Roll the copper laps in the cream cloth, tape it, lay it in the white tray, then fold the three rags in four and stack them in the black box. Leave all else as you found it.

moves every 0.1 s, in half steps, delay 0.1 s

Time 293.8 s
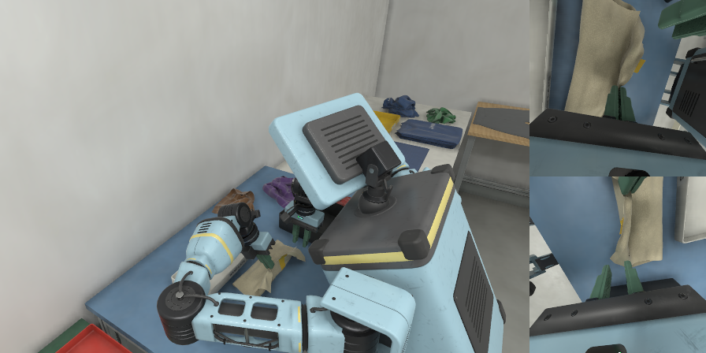C530 R527688464494600504416493554024e569610525 L503695447546589504578462450002e458652370

R492494492503500507500 L489506505503496488500
R492494492504500505500 L492506506502496488500
R491494495504500505500 L493504505502498490500
R495496498 L495502504501498493500
R499498498
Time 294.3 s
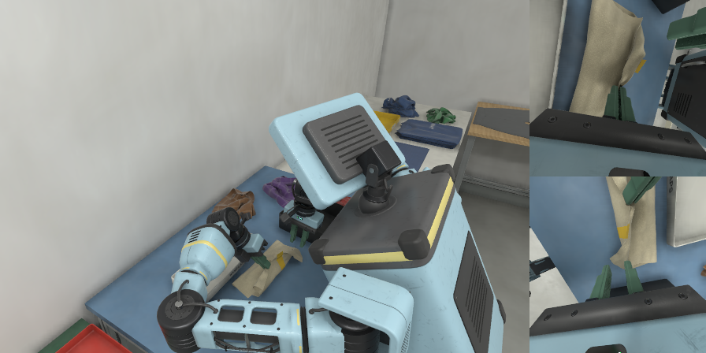C530 R524686462489599508417486554024e567608523 L500697448556583507574454451002e458657368

hold
hold
R492500497497506499492 L500500500502500499500
R482500495496510500500 L500500500503498497500
R476502491494512501500 L500500500504496494500
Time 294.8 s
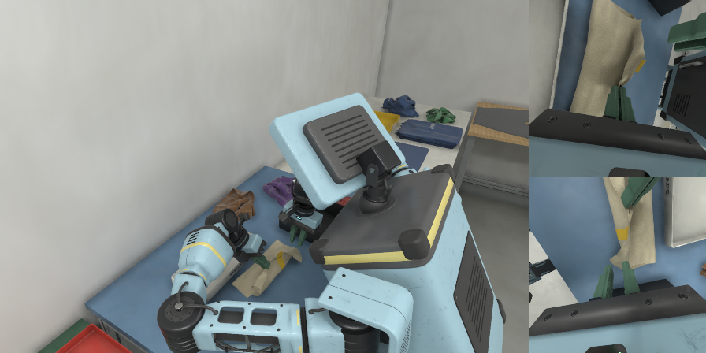C530 R523686462489599507419487557016e566608522 L501697449557582508574453452002e458657368

R476502489493514499500 L500500500504496494500
R476502489493514499500 L500500500504496494500
R475502491493514499500 L500500500504496494500
R475502491493514499500 L500498500504496494500
R477504492493514499500 L500498500504496494500
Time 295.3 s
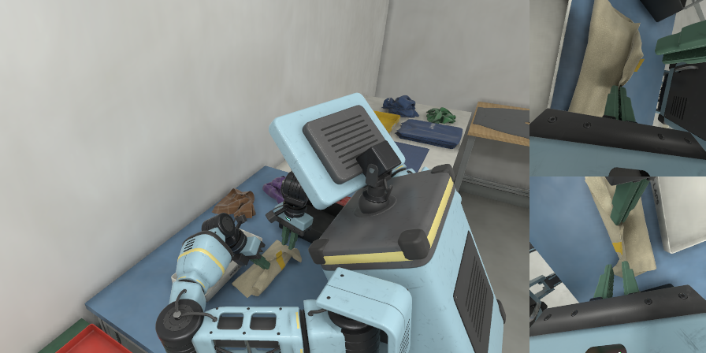C530 R516686459490600502427491567016e562610521 L501697449561578513573451453002e458659365

R480506493494512501500 L500500500504496494500
R480506493496512500500 L500500500504496494500
R482504493496512500500 L498500501504498494500
R484504494496510500500e492500492 L498500501505498496500e499498492
R489502496
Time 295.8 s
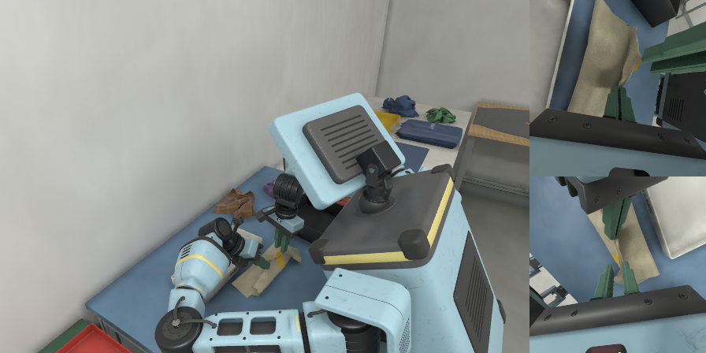C530 R511688457491600498435496576016e559613519 L500697449565574518572449453002e458662362

L500498500
R500500500
hold
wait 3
R500502500
R498504501
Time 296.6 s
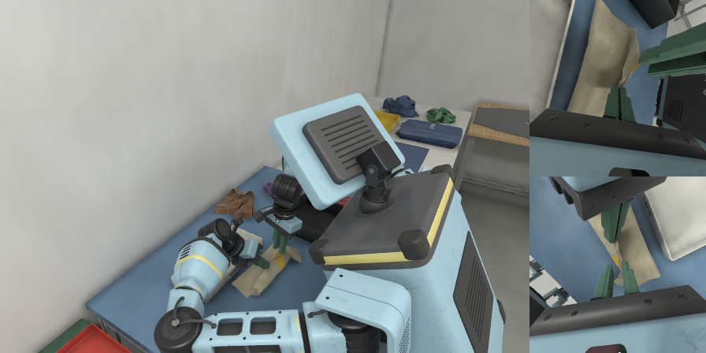C530 R510688456491600498436496577016e559612519 L500697449565574519572449453002e458661361

R498508501499500498500
R498512501
R498512501502500499500
R498512501502500499500
R498510501
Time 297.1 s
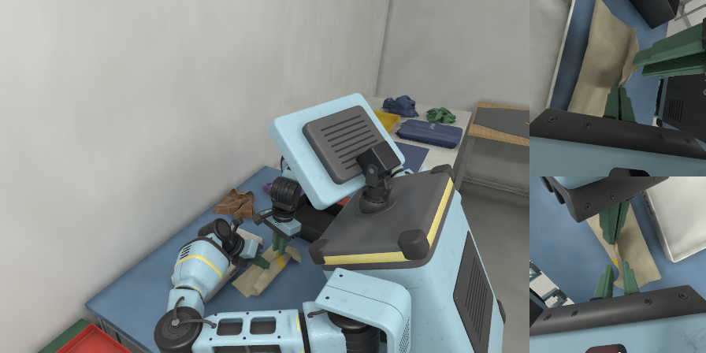C530 R509690456492600498436496577016e557614518 L500697449565574519572449453002e458661361

hold
R500502500
hold
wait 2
R500500500502500499484
hold
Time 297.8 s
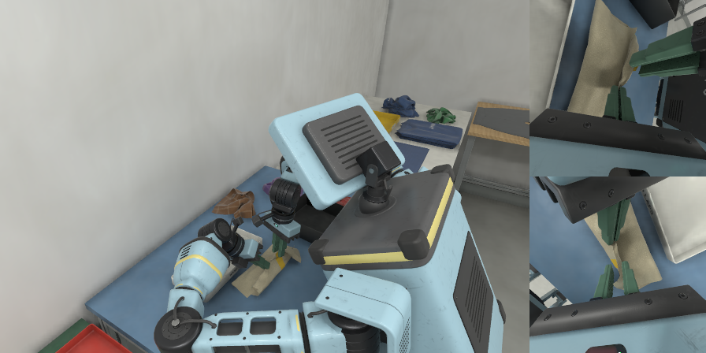C530 R509692457492600498436496577014e557614518 L500697449565574519572449453002e458661361

hold
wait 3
R500498500
hold
hold
R498500501
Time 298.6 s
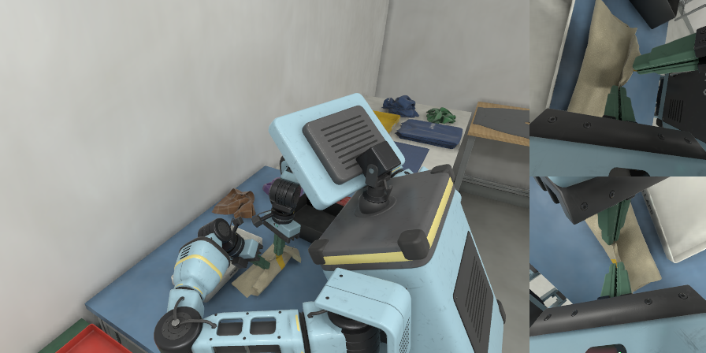C530 R509691457492600499436496577001e557614518 L500697449565574519572449453002e458661361

hold
hold
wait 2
R502500499499498503500 L498500501
R503500501500496504500 L496502502499500498500
R504500500501494508500 L493502505
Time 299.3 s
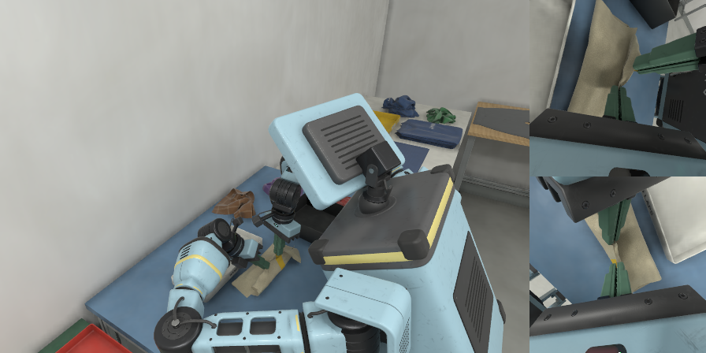C530 R509691457491600499435495576001e557614518 L500697449565574519572449453002e458661361

R506502499500490511500 L490504507499500498500
R508502499501488513500 L488504507499498498500
R506502499501488513500 L488506507498498496500
R506500499501488513500 L490506507
R506500499501488513500e513490505 L490506507497500499500
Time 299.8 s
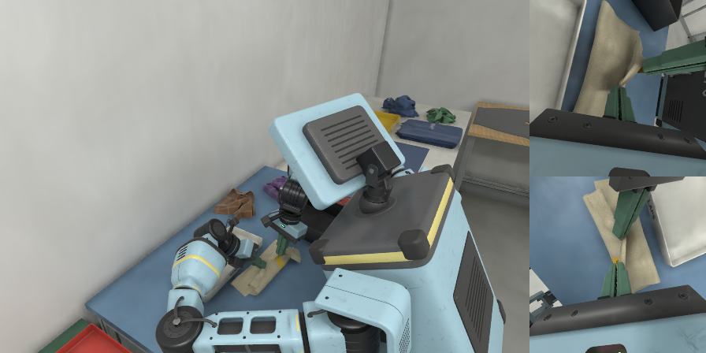C530 R511692456481598498429488569001e560614520 L498699450567572518571446454002e458662363

R506500498500492511500 L492506506
R504500498501496506500 L495504504
R502500499501498502500
R500500500
hold
hold
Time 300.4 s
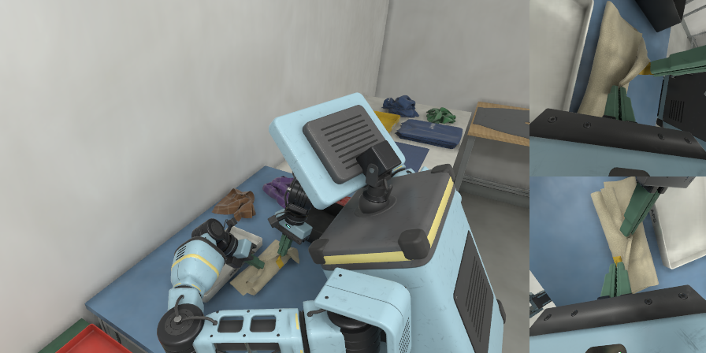C530 R512692456475597497426483565001e562612521 L496700451567572518570446454002e458663364

R502500499500498500500
R504500498
R507500497501498502500
R509502496499496503500
R511502495499496503500
R513502494501496502500
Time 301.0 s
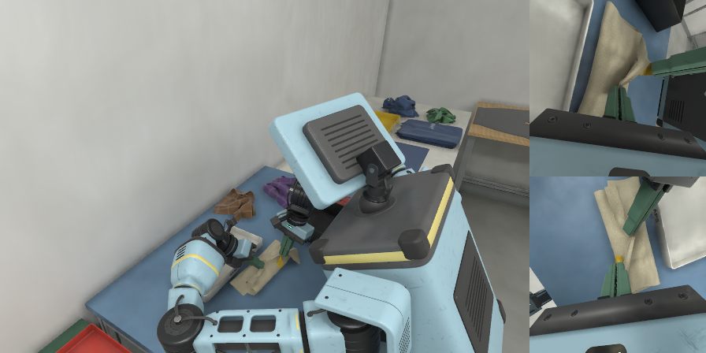C530 R513692455474596496425482563001e562612522 L496700451567572518570446454002e458662364

R512500493501496502500
R510500493499494503500
R510500493499494503500
R512502493499496503500
R512502493501496502500
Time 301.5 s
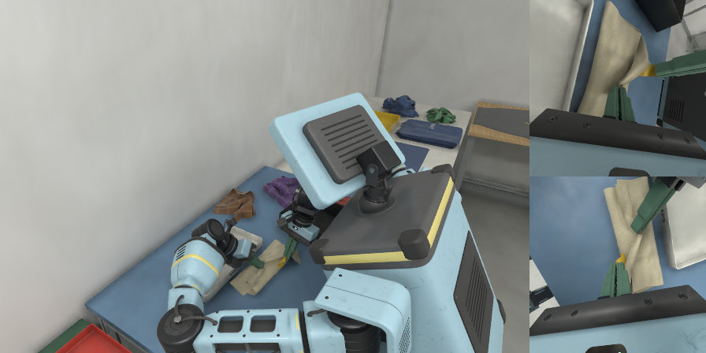C530 R517692454472596495422480560001e563612523 L496700451567572518571446454002e458663364

R510502493501496502500
R507500495
R506500498500498500500
hold
hold
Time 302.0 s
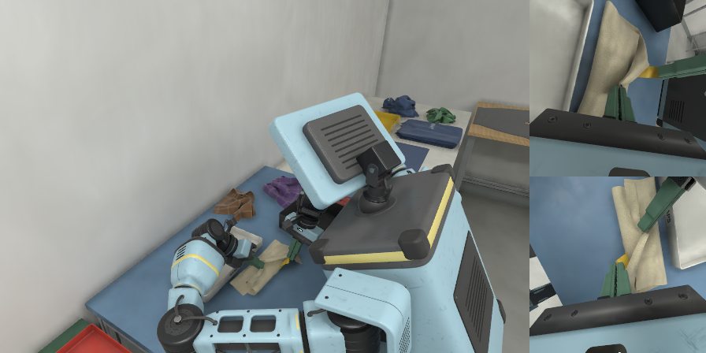C530 R519693452471595494421479558001e563612522 L496700451567572518571446454002e458662364

hold
R502500499
R503500497
R507500495500498500500
R510502493500496500500
R509502492
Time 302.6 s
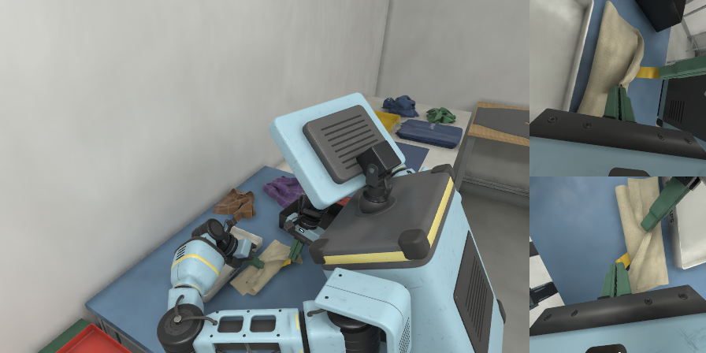C530 R520693452471595494420479557001e563612522 L496700451567572518571446454002e458662364

R509502492500496500500
R511502491
R511502491500496500500
R511500491e498494496
R510500493500498500500e500492496
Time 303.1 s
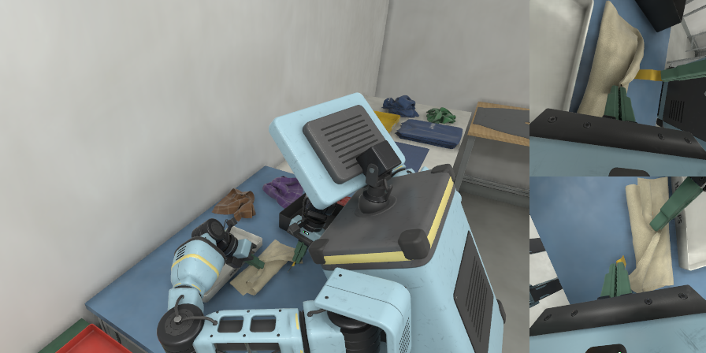C530 R523693449471595493419479554001e562612522 L496700451567572518571446454002e458662364

R507502495e499496498
R505502496500498500500e499498498
hold
hold
hold
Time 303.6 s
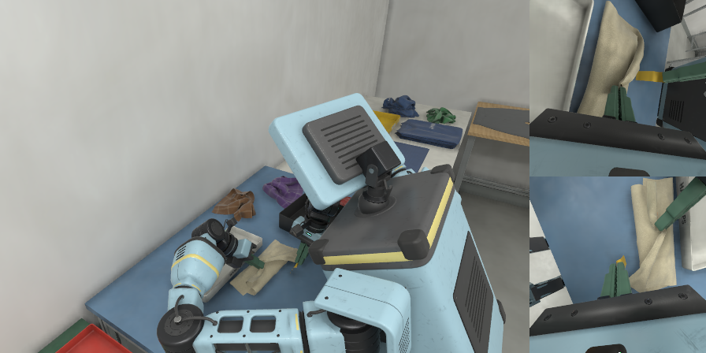C530 R525693448471595493418479554001e562611521 L496700451567572518571446454002e458663364

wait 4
R500498500 L500498500
R500494500497500499500 L502496499503500501500
R500486500497500497500 L503492497504500505500
R500482500495500493500 L505490496506500508500
R498480501494500492500 L507490495506500508500
